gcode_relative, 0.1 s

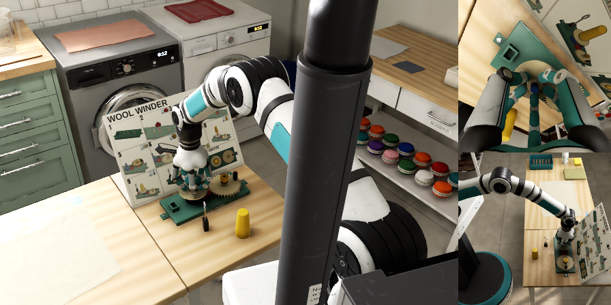R 707 159 81, 0 0 -100, 11 -99 0, 34, tips 0 -25 147, 22 -7 147, 14 20 146, -15 20 146, -23 -8 147. Base. Camera -314 341 960, 77 -23 -59, -28 -96 0

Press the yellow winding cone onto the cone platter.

G91 G1 X-4.7 Y-3.5 Z11.0 A-0.1 B0.1 C0.5 S45.1
M100 (ring) 0.9 -0.6 -0.1
M100 (little) 1.0 0.3 0.1
